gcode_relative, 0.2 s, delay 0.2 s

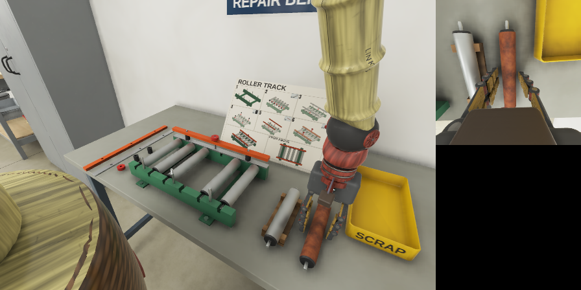R 589 -176 34, 0 0 -100, 24 -97 0, 50. Camera 174 -271 498, 56 64 -52, 74 -67 -3

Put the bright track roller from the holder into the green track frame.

G91 G1 X-4.2 Y14.5 Z20.2
